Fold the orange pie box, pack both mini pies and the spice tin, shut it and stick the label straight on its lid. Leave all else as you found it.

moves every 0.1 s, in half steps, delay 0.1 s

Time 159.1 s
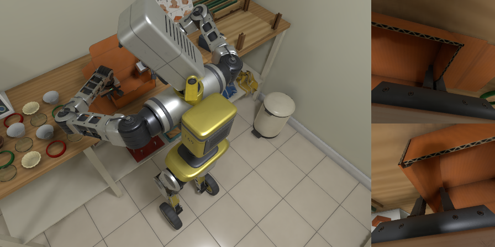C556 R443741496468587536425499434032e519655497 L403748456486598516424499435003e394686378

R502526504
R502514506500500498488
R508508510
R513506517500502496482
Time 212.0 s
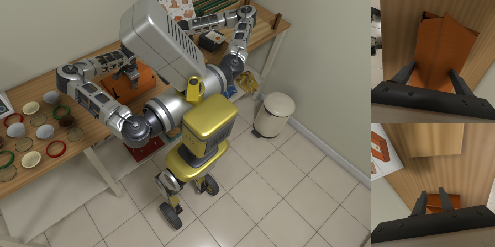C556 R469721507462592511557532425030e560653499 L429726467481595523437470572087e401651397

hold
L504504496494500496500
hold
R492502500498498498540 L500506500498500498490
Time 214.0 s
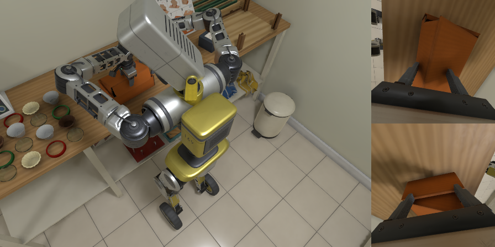C556 R449732497473594477566501424100e532661501 L428724466483597519436475573069e401651397

L498514502506500504500
L498514502
L498514500
L500514500
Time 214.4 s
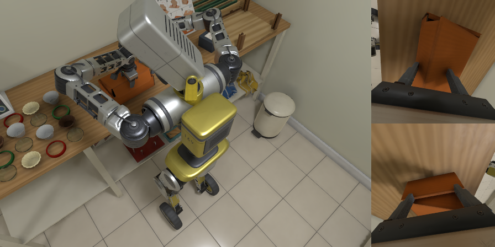C556 R449732497473593477565501424100e532661501 L428726466481596522437471572069e401651396

hold
hold
hold
L494500504492502494515
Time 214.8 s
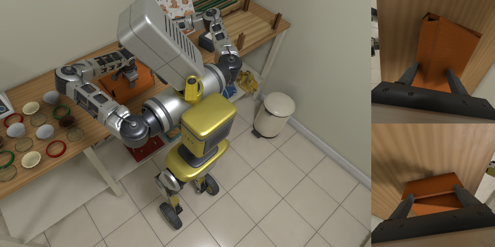C556 R449732497473593477565501424100e532661501 L428727466480595523437470572069e401652396

L490494506485504487519
L490486506483502485500
L494478504483500485500
L494474506481500485500
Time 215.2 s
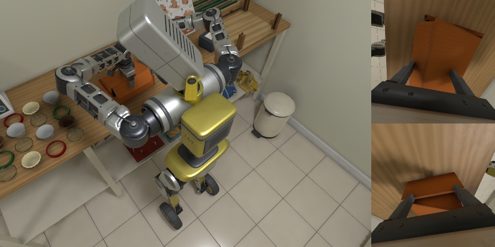C556 R449732497473593477565501424100e532661501 L427724466491599511436486576088e401653397

L494478508481500485500
L496486506488500489500
L498494504494500496500
hold
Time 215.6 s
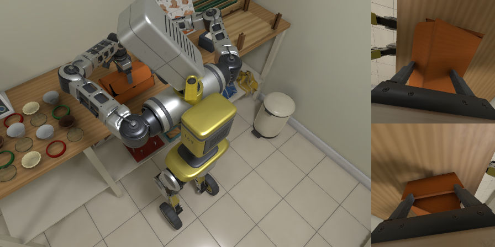C556 R449732497473593477565501424100e532661501 L426720467499600501436498577088e403653399

hold
hold
L498504502498500496495
L496506504494498494490
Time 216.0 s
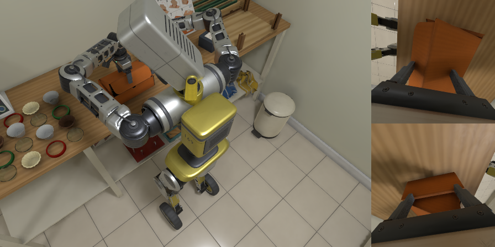C556 R449732497473593477565501424100e532661501 L426720467500600500436500577083e403654400

L494504506498498498500
L494506508502500504493
L492506508506500506500
L492506508508500506495
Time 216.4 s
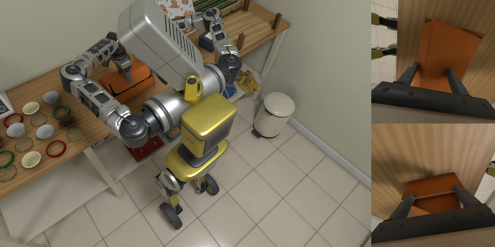C556 R449732497473593477566501424100e532661501 L426720468500600500436500576072e404654401

L494506508508500506500
L494508506508500506500
L496510504508500506500e498492496
L496510504508498506500
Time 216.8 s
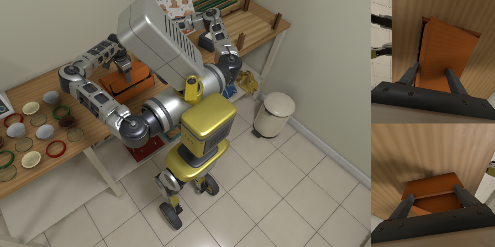C556 R449732497473593477566501424100e532661501 L425721468496600505436493576067e403654399

L496508504506500506500
L496506504504500504500
hold
hold
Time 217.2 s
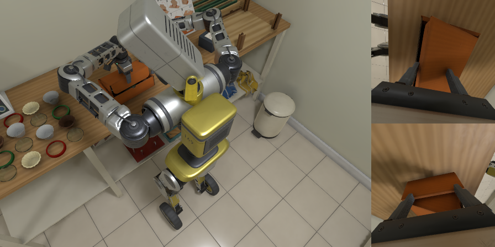C556 R449732497473593477565501424100e532661501 L425722468493599508436489576067e402653399

L498508504506500504500
L498514502510500508500
L500518502514500511500
L500518500513500513503
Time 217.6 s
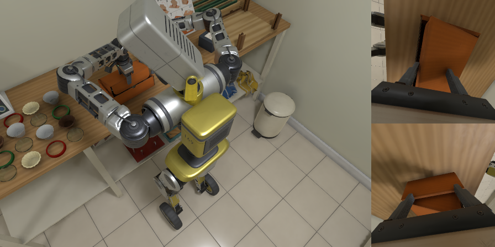C556 R449732497473593477565501424100e532661501 L425724468489599512437484576067e402653398

L502518500512500511500
L502518498508500506512
L506516492498500498500
L511510488487500487504
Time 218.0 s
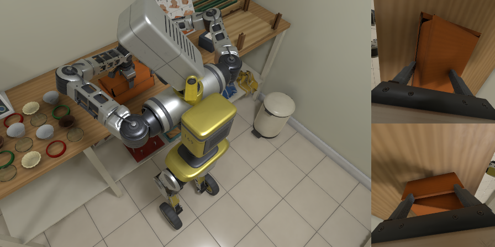C556 R449732497473593477566501424100e532661501 L426727467484597518438476574084e401653397

L511514488485500485500
R502512500 L508520490488500489500
R500492504502502496500 L508526492492500496500
R504468510504504498460 L506530494e504508506
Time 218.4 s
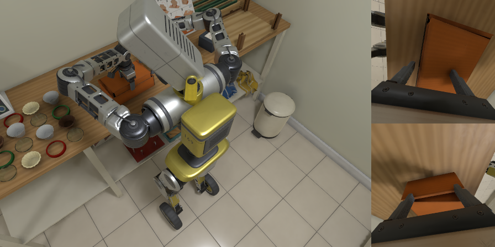C556 R449732497473594477565500424100e532661501 L428730465491599511436486576087e401655398

R533446527520504507500 L504526496
R574446543537504514460e602454502 L502520496
R600460550545508516470e628464494
R610476551547514516500e637486482 L502506496
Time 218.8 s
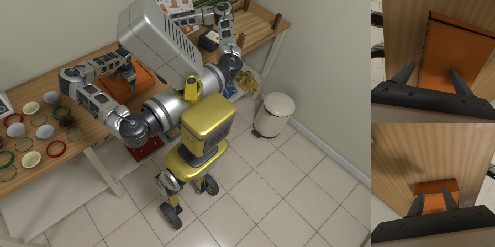C556 R460722504467594497562519424030e544654501 L428734465490599511436486576088e402656399

R616486551547518516500e640506468 L504484498
R618488549549520516500 L500460498496500498460
R618488547549520514500 L478458507496500496460
R616488547547520514500 L455474516496500496460
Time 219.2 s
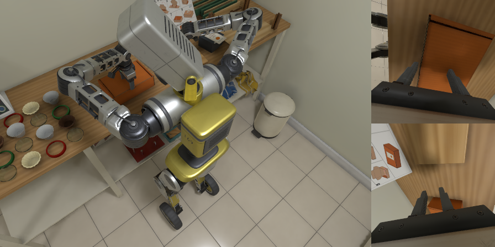C556 R485718514458583536547554430030e575655494 L427728465491599509436487576057e401655398

R618490549547520514500 L441484519494500496460
R622490551545518514500e609552391 L435484521494500496467e502500502
R620496553539512516500e593538380 L433482521494500494500
R616504557533502515500e575534375 L435482521494500496500
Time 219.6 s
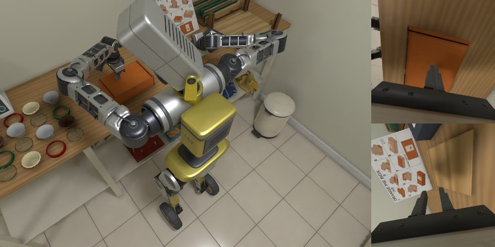C556 R512716525457560567530580448030e602669474 L414724470495600505436493576000e401655398

R612510559527496515500 L445484520496500496500
R612512559525492515500 L459488514496500498500
R612514557523490515500 L478496507
R610514555521490515500 L494498504500500500500
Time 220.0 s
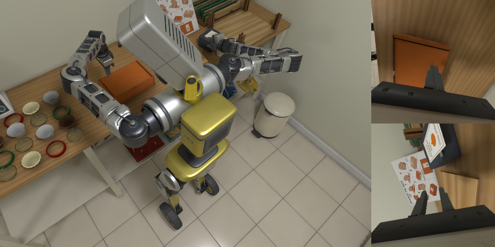C556 R537718537448540576522592467030e614674449 L403721473498600501436498577000e403656401

R608512555521490517500
R604510555521490517500e492540498
R582508544517492513500e492526510
R557506530514494509500
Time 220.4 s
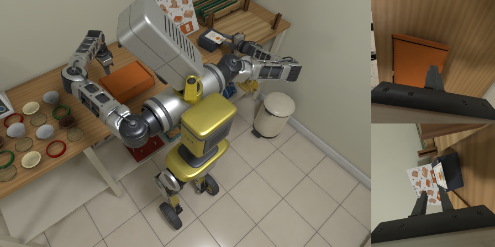C556 R560721549439521576512598483030e614682443 L403721473498600502436498577000e404656401

R531502515
R512500507502500502500
hold
hold
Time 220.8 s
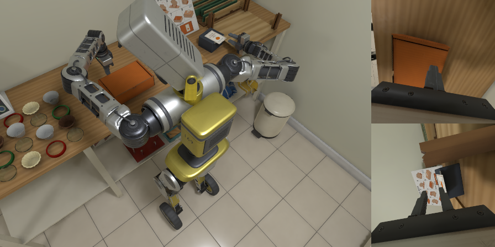C556 R566721552437515576510599488030e613684445 L403721473498600502436498577000e404656401

hold
R492526500
R484550501502500498500
R480548511
R473534521e474558509
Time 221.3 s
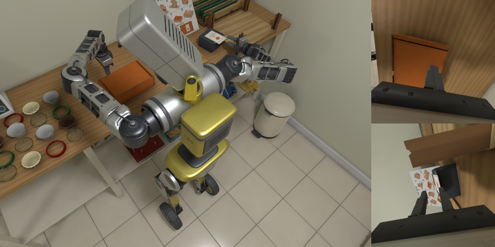C556 R564727552437515576510599488030e612688446 L403721473498600502436498577000e404656401

R469518525e464574500
R469508525e460570500
R475504521e468550503
R485504513e480530505
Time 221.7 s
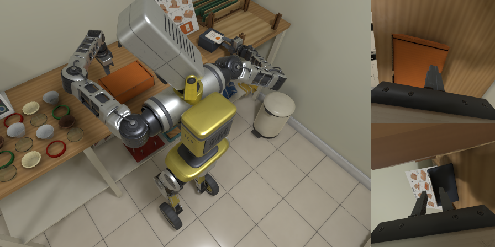C556 R558732557437515576510599489030e604702448 L403721473498600502436498577000e404656401

R494502506e492512502
Re498502500
hold
R500500500500500500470
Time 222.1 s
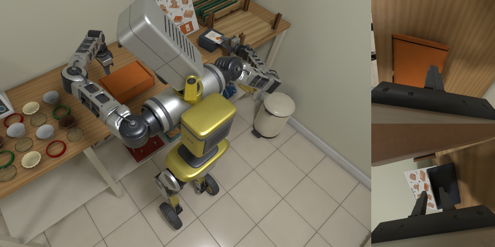C556 R556732559437515576510599489030e602706448 L403721473498600502436498577000e404656401

hold
hold
R500510500496502500500
hold
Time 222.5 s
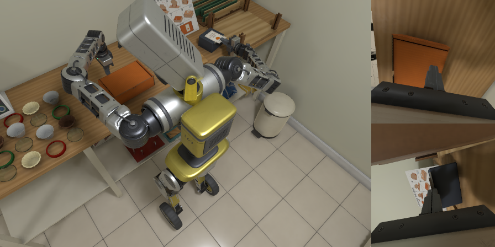C556 R556731559437514576510599490000e601707448 L403721473498600502436498577000e404656401

hold
R502502498
R504490494
R511460488
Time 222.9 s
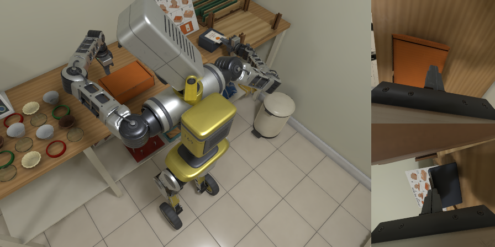C556 R556731559437515576510599489000e602706448 L403721473498600502436498577000e404657401

R511434478
R476442463498502500500
R438464447498504500500
R415480436498508498500
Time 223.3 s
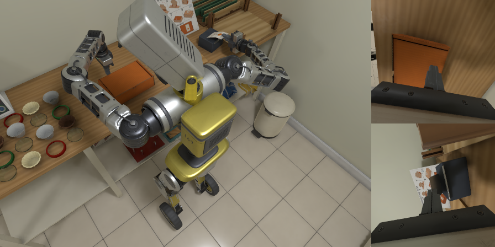C556 R555720554438516577510599488000e608697444 L403721473498600502436498577000e404656401

R407492434498508498500
R424498449500504500500
R449498466500504500500
R459500472
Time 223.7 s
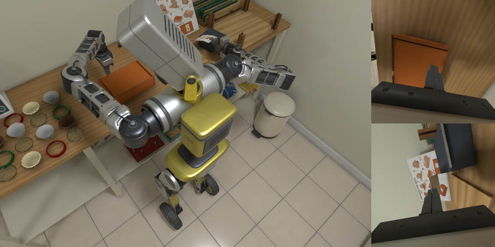C556 R536718541442518580511598486000e611693441 L403721473498600502436498577000e404656401

R461500472500502500500
R461500476498502498500e506458538
R447498468498504498500e504398592
R424496451500504500500e479390625
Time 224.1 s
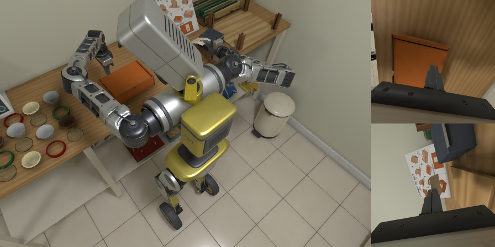C556 R528717535444519581511598485000e612689445 L403721473498600502436498577000e404656401

R410496442500506502500e444414640
R408498440498508500500
R407498438498508498500e376460643
R401498434500508498500e353494624 Le500504502
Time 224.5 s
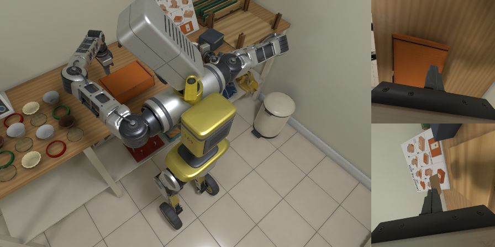C556 R507717522448520583510598483000e593667483 L403721473498600502436498577000e404657401

R395500429500506498500e348534594
R387504421498504500500e339562569
R391506425
R393502431
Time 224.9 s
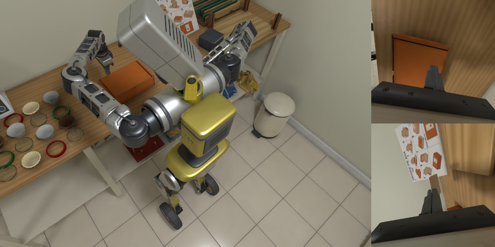C556 R487717508451521585511598482000e568674497 L403721473498600502436498577000e403657401

R393502429
R391502427e351544484
R391502427500500500500e357536470
R393502427e370532456
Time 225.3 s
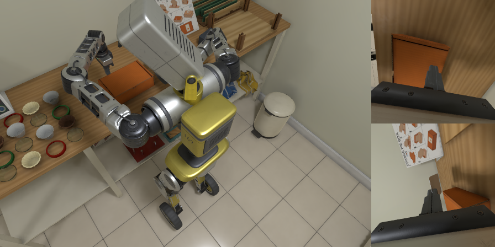C556 R463718493452521585511598482000e535685498 L403721473498600502436498577000e403657401

R395504429e384526447
R397510430e397526437
R405518434e413526434
R432528451e440524445
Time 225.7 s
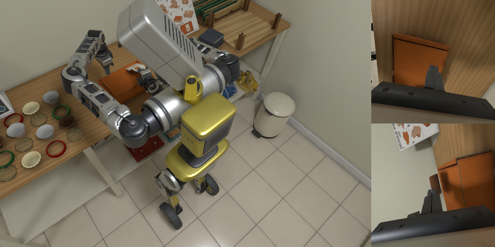C556 R440719477452521585511598482000e508692487 L403721473498600502436498577000e403657401

R461532470
R483522487
R494510496 L500500500
hold
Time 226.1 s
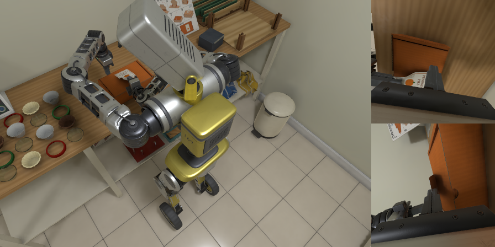C556 R429724470452521585511598482000e499696478 L403721473498600502436498577000e403657401

hold
R500502500 L506502504
R500512500 L533510527
R500520498498500502500 L560520553e548514552
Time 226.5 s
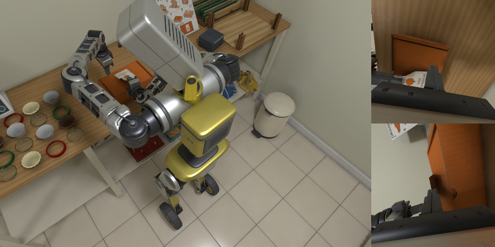C556 R429725470452521585511598482000e499696478 L403721474498600502436498577000e404657401

R502520500 L562536553e554520556
R502516500 L548546540
L525540521
R498502500 L508532506
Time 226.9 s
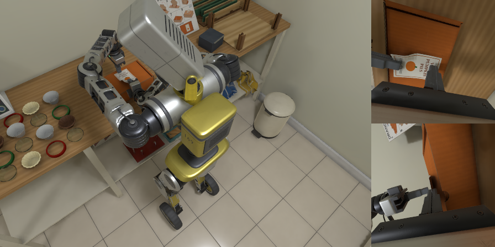C556 R429729469451521585510598482000e500699477 L416728484498600501436498577000e414662412

L500526500
R500500500500500500513 L498524498
R500496500 L498526498
R500494498
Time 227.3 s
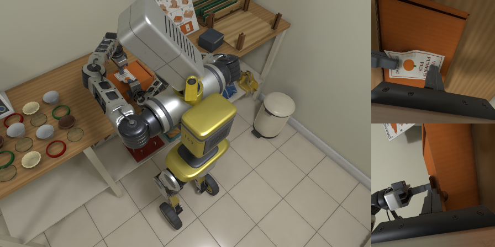C556 R429729470452520585510598482010e500699477 L417732485498600502436497576000e415664413

R500494498
R502492496
R509492484
R515494475 L500522498
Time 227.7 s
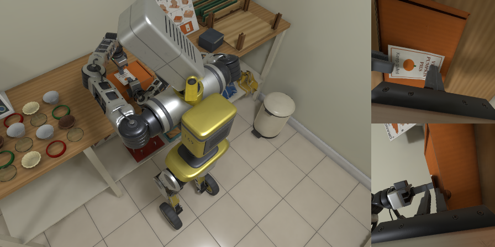C556 R430727469451521585510598482013e500698477 L417732485498600502436497576000e415664413

R521494471500498500500e521542487 L502506494
R529488481e547570484 L507492488
R547478514e562548509 L523488471
R562470545500502500527e572514537 L536492460
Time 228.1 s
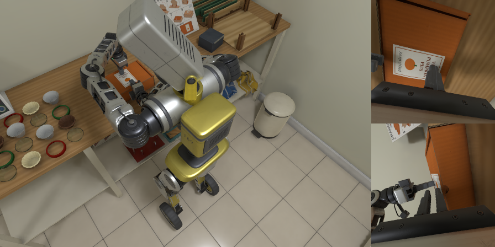C556 R434725463451521584510598481013e504706475 L417731484498600502436498577000e414663412

R569474567498500498500e596512544 L525510469
R575480579494500496500e623522535 L511522486
R578484585492500496500e629508534 L504522496
R578486585492500496500 L502522498
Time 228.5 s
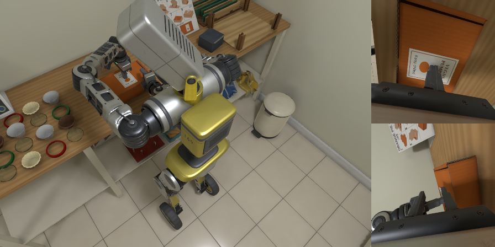C556 R449719476451524584512597479040e526710483 L422732478498600502436497577000e409661407

R574490585492500496500 L502524498
R572492585492502496500 L504522498
R563492573492502496500 L506506494
R548494556494500496520 L511490488
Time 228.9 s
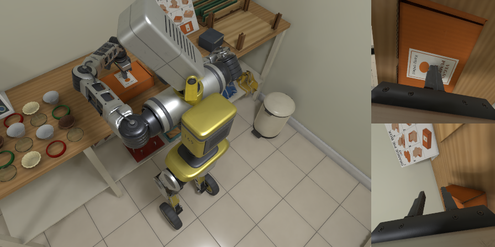C556 R469716497453532582515595472040e558700491 L422732477498600503436496576000e409661407

R532496537 L523488473
R521496521e528474503 L534494459e483478479
R512500507 L527510469
L511520486
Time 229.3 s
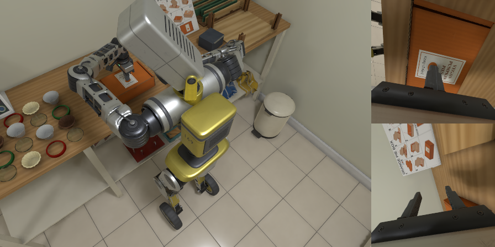C556 R475715504453534581517594470060e565695492 L427731472498600502436497577000e406658404

R500502502 L502524496
L500522500
L500524500
R498502502
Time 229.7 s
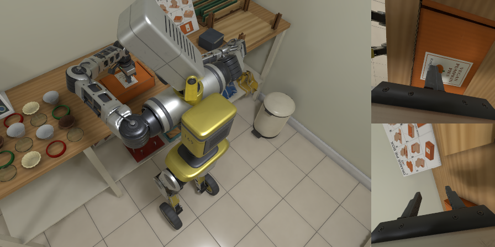C556 R475715504453534581517594471060e566694492 L429732470498600503436497577000e406659404

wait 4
R496502504
R496502506
hold
hold
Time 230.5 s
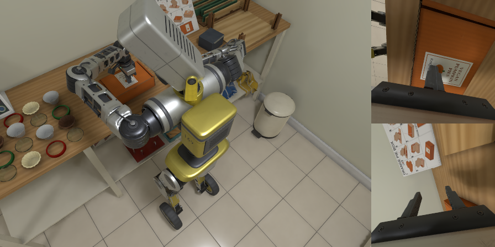C556 R475715504453534581517594471060e565694492 L429732470498600502436497577000e406659404

hold
L500500500
L496474498498500500540
L477442487498500498500
L457426472
